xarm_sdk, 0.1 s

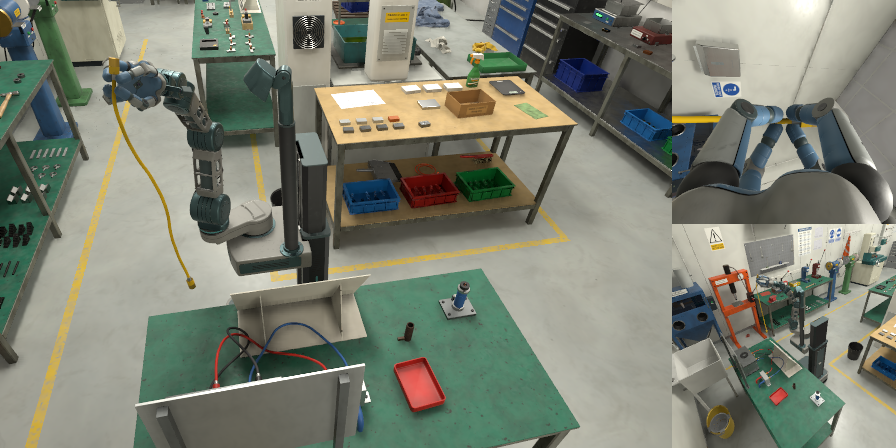R 321 393 862, 29 87 39, 50 -49 72, 13, tips 0 -15 156, 17 0 157, 0 17 157, -16 0 157. Base. Camera 84 1363 1271, -19 -73 -66, -97 22 4
arm.set_servo_cartesian([320.9, 392.9, 861.8, 61.5, -35.4, 179.1])
arm.set_gripper_position(68)
arm.move_thumb(0.0, -14.7, 156.1)
arm.move_index(17.4, 0.0, 156.8)
arm.move_middle(0.0, 17.1, 156.9)
arm.move_ring(-15.7, 0.0, 156.9)
base.move(0.0, 0.0, 0.0)

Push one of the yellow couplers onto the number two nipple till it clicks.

arm.set_servo_cartesian([321.0, 392.9, 862.2, 61.4, -35.4, 179.2])
arm.set_gripper_position(0)
arm.move_thumb(0.0, -2.6, 149.7)
arm.move_index(-3.4, 0.0, 145.2)
arm.move_middle(0.0, -4.0, 145.0)
arm.move_ring(4.2, 0.0, 145.1)
base.move(0.1, 0.0, 0.0)
